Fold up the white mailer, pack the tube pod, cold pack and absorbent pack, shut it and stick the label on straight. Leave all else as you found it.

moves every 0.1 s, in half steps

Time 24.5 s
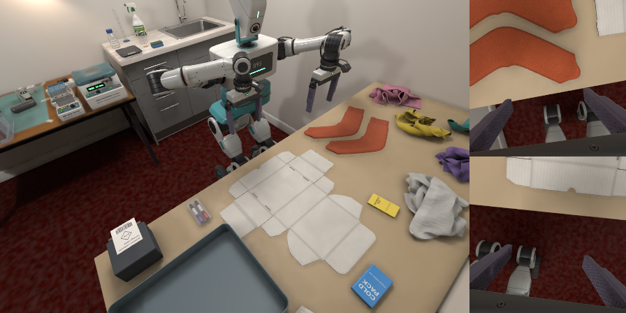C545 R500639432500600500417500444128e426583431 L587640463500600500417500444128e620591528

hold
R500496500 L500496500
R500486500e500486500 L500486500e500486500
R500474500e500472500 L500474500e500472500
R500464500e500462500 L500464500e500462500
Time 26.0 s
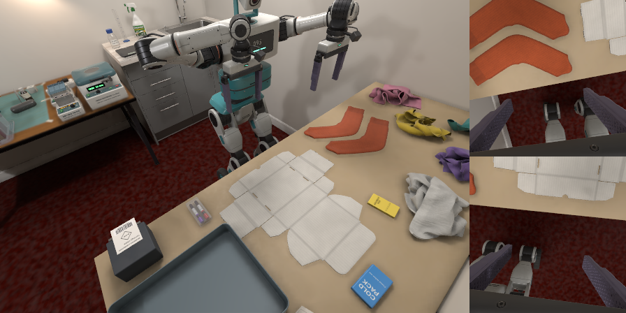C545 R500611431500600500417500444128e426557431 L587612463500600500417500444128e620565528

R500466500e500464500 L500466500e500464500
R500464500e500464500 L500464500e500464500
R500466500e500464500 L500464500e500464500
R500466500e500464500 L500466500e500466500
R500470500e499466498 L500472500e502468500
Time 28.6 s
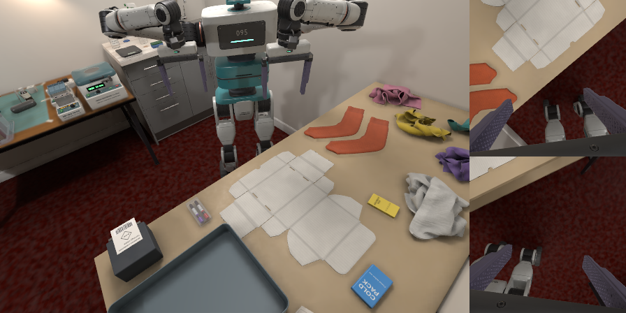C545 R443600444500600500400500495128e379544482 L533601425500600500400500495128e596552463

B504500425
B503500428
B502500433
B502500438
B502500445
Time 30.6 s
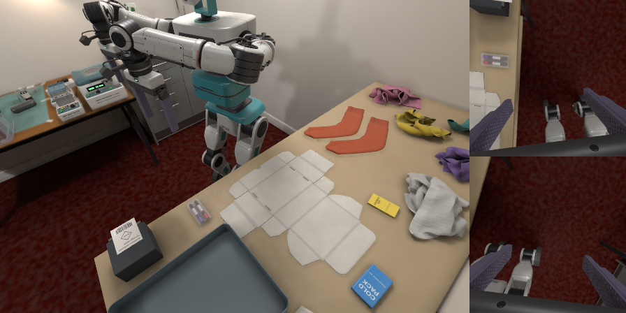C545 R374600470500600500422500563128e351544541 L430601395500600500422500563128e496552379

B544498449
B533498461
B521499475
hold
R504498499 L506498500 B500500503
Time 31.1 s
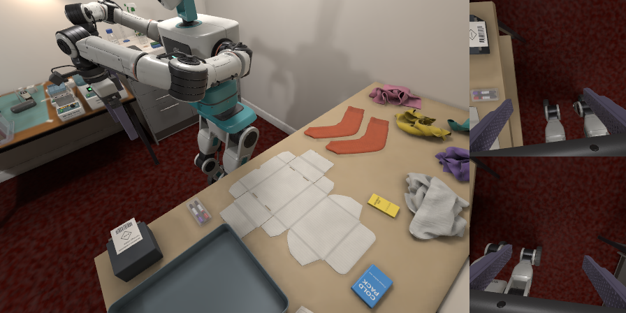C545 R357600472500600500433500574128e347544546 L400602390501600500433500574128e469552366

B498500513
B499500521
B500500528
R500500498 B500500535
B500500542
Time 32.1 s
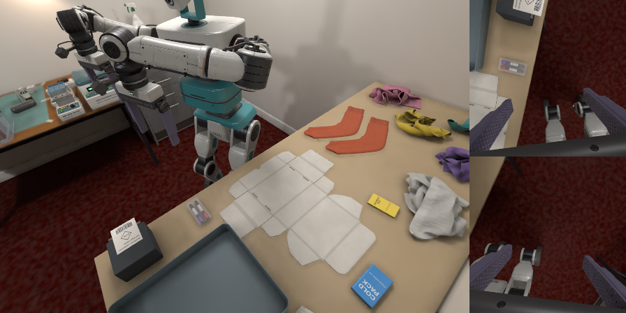C545 R369600440500600500413500550128e336544506 L435601376500600500413500550128e508552374

R500500498 B499500574
B498500577
B498500579
B498500580
B498500580
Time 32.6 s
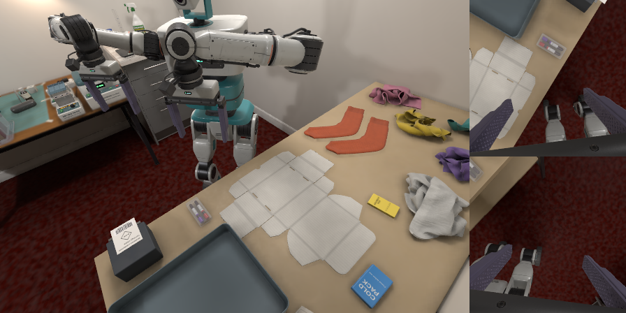C545 R386600416500600500403500524128e337544467 L468601372500600500403500525128e542552392

B498500579
B498500578
B499499576
B499499572
B498500568
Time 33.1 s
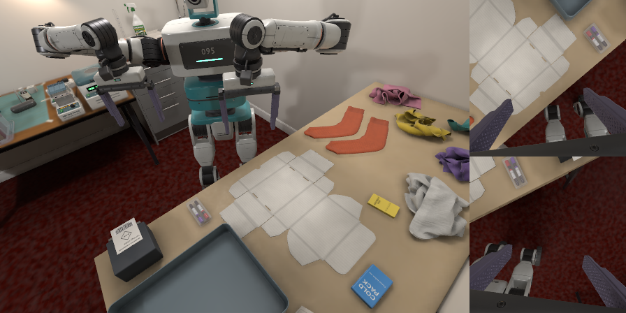C545 R415600395500600500400500491128e350544430 L506601380500600500400500492128e567552420

B498500564
B499500559
B499500553
L498500500 B499500546
R498500501 B499500539
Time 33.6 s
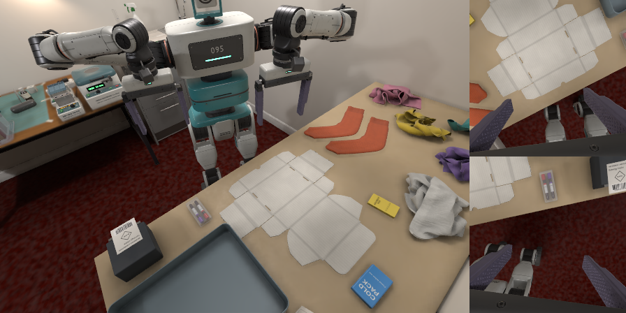C545 R437600386500600500405500470128e366544407 L530601392500600500405500470128e581552444

B499500532
B500500524
L499500498 B500500516
R498500500 B500500508
L498500500
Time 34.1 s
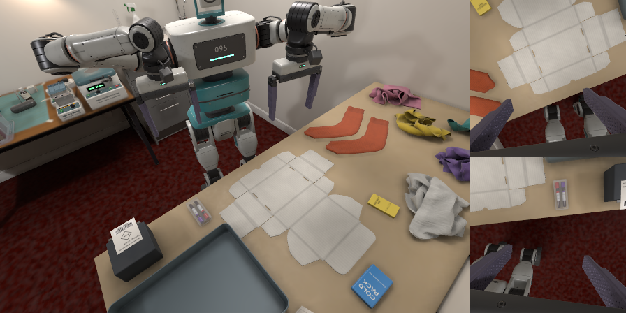C545 R446600385500600500408500462128e373544399 L538601397500600500407500462128e584552454

hold
hold
hold
R541524552520512470460 L460516527496488540500
R582540599540526440460 L421526552491474578500
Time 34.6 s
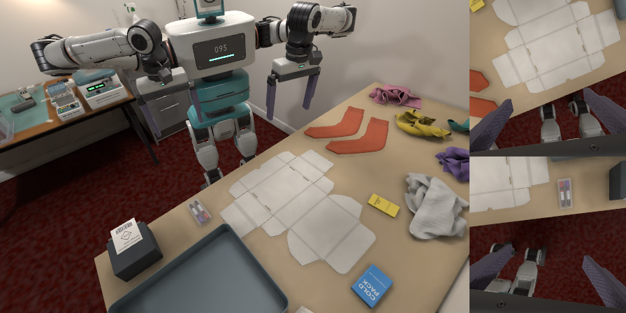C545 R447601386503600502407504463128e370547400 L536602398496600499408496461128e588556457

R600516612550536434460e438566532 L410502562494464589500
R602482602556540436500e445552538 L406468561502460591500
R599450581559542439500e456546534 L412436554510458589500
R594424559562546442460e465540532 L423412544519458587500
R585406530567548449460e473530526 L441396528526458585500
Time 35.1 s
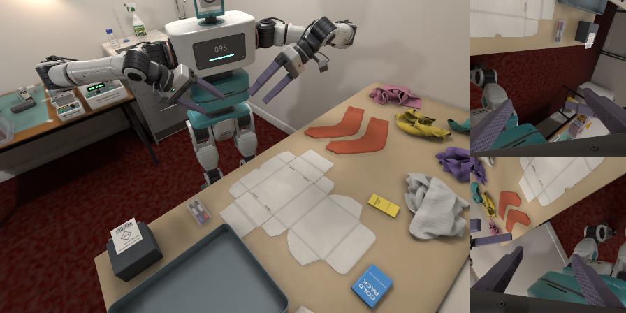C545 R476596414568564535427565522088e357561409 L510592414422559480467435432128e603574486

R574398502570548454500e481526520 L459386514532458585500
R563396473570548458500e488518514 L480382497537460584500
R553400445573550463500 L501384482541462581500
R541412420576550468500 L523396465546462580500
R530426398575550472500 L544410449550462579500
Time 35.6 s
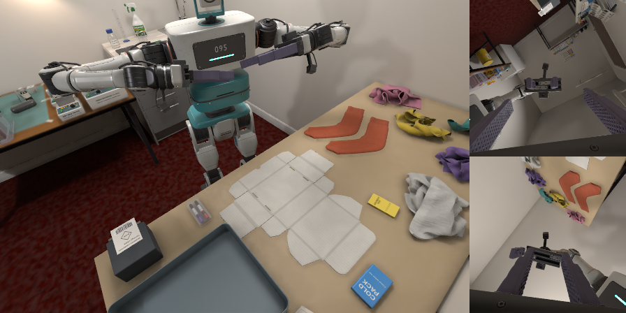C545 R492569405597513521476543587049e355565411 L506562412410502456541467415128e605579503

R520448381576550476500 L564430436553464577500
R513470369578550478500 L576450428554466573500
R505494359577550482500 L588476423556466572500
R499516357578550487500 L594500421557464570500
R496542361579550491500 L599528420559466567500
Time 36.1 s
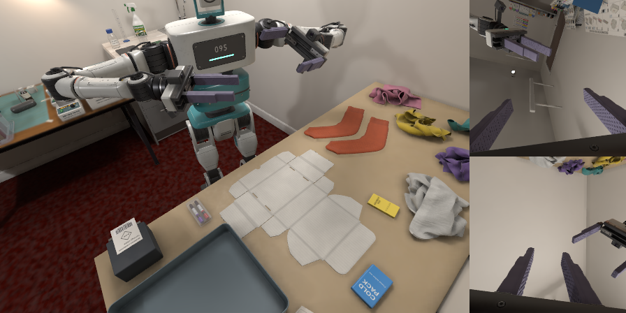C545 R496563368597498474524472593049e358567406 L528551392440479423562549439128e605580509

R493566366580548493500e534496465 L598552422561468567500
R492590376579548497500 L594576429564466566500
R493608391580550502500 L586598437565468562500
R495622412579550506500 L577618449565468560500e501502480
R502636436580548510500 L566634459569468561500
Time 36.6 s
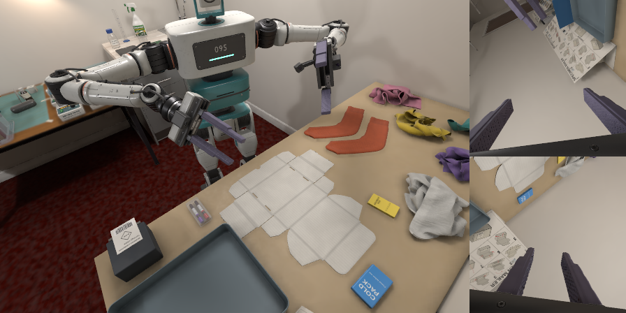C545 R494589336576532443555421529049e371565395 L554574374474507404522597501128e605578506

R511644464580546512500e587484448 L548648473572470559500
R519648490579544516500 L533654486570472557500
R529642524577542522500 L511658499573474554500
R540632555576538525500 L489658510576476552500
R547612584572532526500 L465652524578478551500
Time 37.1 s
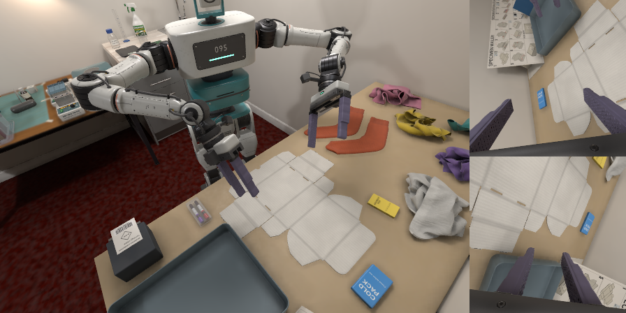C545 R500625335546578458563438454049e400564382 L561613371481554418468576557128e604582493

R552594606567524527500e624518484 L445646538579482547500
R552574620562518526500e619520495 L422628546579486545500
R548556619554514524500e606524504 L411606550575490540500e482516450
R528530575531508514500 L440560534546496522500e476514447
R508506525509502504500 L481514510517500506500e489510479
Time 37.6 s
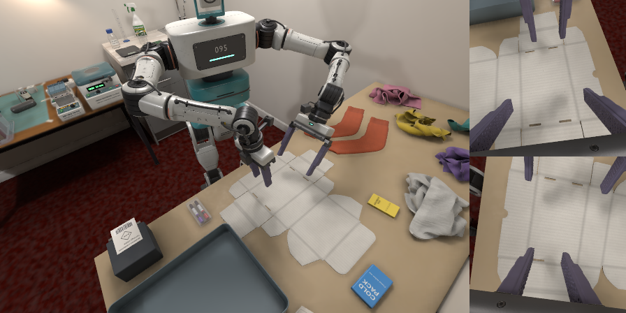C545 R513647365519598503560491420049e429570382 L542648382459584465440503580128e597588474

R500498502
hold
R500500498500500500500
hold
hold
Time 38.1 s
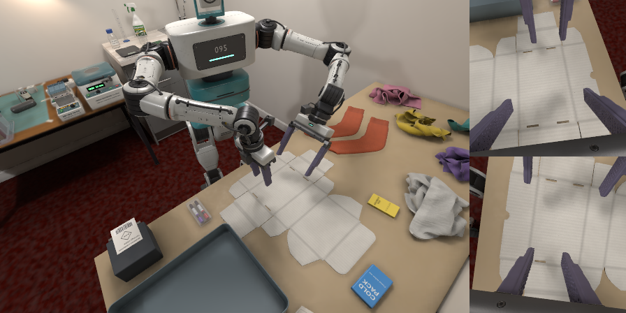C545 R513647366518598505559493420049e429570382 L541648382458585468440500580128e597588473

L500500498
hold
R500500500
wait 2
R526532494507500496500
R554564491517498492500
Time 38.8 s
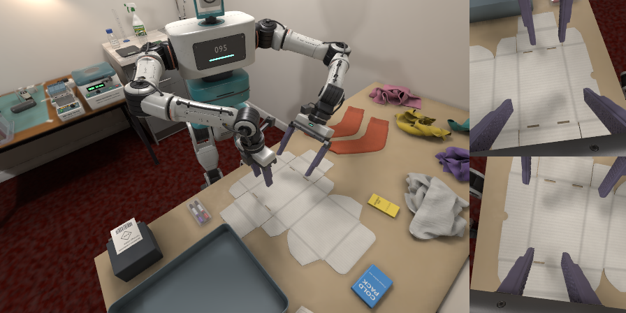C545 R515650365519598507559494420049e431572382 L541648382458585468440500580128e597588473

R562576491518498492500
R558570492515498491500 L502500500
R536556495508498494500
R512540501501500496500
R486522521 L502500499
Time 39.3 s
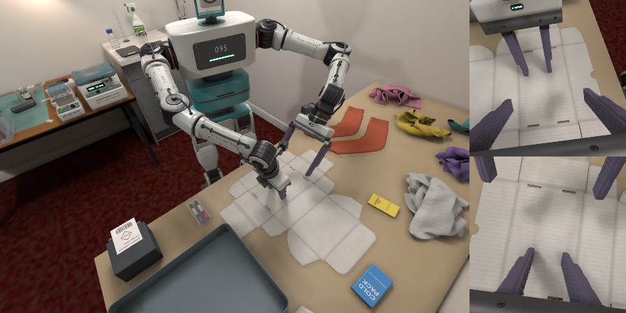C545 R527667364524595519560500420049e447586389 L542648382458585468440500580128e597588473

R464508545e428492474 L504500499
R454508560e424486475 L506500500
R452508566e426490481 L509500498
R452508566e436492486 L509500498
R451508564 L509498498
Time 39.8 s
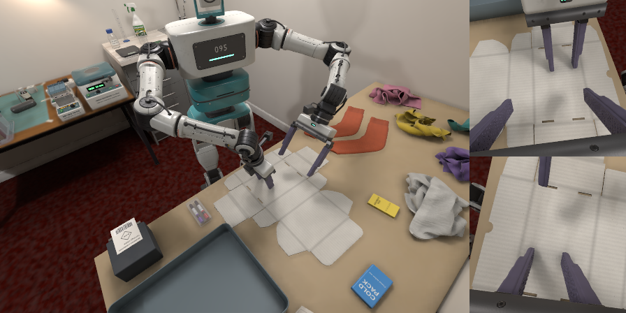C545 R516667378525595518560499420049e428583382 L543648382458585468440500580128e597588474

R451508564 L509498498
R456508561 L507498498
R472508538
R488508515
hold
